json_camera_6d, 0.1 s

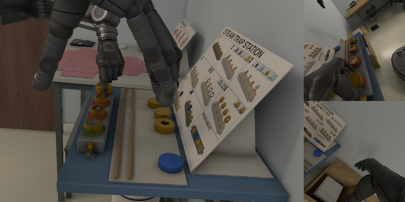R -48 -18 279, -11 90 41, 99 5 16, 96, tips 15 -12 123, 21 106 124, 4 106 125, -13 107 122, -28 104 102. L -149 -46 856, -12 90 41, -30 -43 85, 32, tips 15 -15 125, 15 -80 125, 7 -45 63, -10 -42 56, -22 -42 51. Base. Camera 386, 11 -91 -41
{"right": {"position": [-0.048, -0.018, 0.279], "rotation": [-0.120, -0.422, 0.899, 0.986, 0.053, 0.157], "gripper": 0.096, "thumb": [0.015, -0.012, 0.123], "index": [0.021, 0.106, 0.124], "middle": [0.004, 0.106, 0.125], "ring": [-0.013, 0.107, 0.122], "little": [-0.028, 0.104, 0.102]}, "left": {"position": [-0.149, -0.046, 0.856], "rotation": [-0.947, 0.023, -0.321, -0.299, -0.426, 0.854], "gripper": 0.032, "thumb": [0.015, -0.015, 0.125], "index": [0.015, -0.080, 0.125], "middle": [0.007, -0.045, 0.063], "ring": [-0.010, -0.042, 0.056], "little": [-0.022, -0.042, 0.051]}, "base": [0.000, 0.000, 0.000]}

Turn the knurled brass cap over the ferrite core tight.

{"right": {"position": [-0.049, -0.019, 0.279], "rotation": [-0.120, -0.422, 0.899, 0.986, 0.052, 0.156], "gripper": 0.096, "thumb": [0.015, -0.012, 0.123], "index": [0.021, 0.106, 0.124], "middle": [0.004, 0.106, 0.125], "ring": [-0.013, 0.107, 0.122], "little": [-0.028, 0.104, 0.102]}, "left": {"position": [-0.150, -0.047, 0.856], "rotation": [-0.748, 0.194, -0.634, -0.653, -0.380, 0.655], "gripper": 0.036, "thumb": [0.015, -0.011, 0.125], "index": [0.015, -0.081, 0.125], "middle": [0.007, -0.043, 0.070], "ring": [-0.010, -0.040, 0.060], "little": [-0.021, -0.040, 0.055]}, "base": [0.000, 0.000, 0.000]}
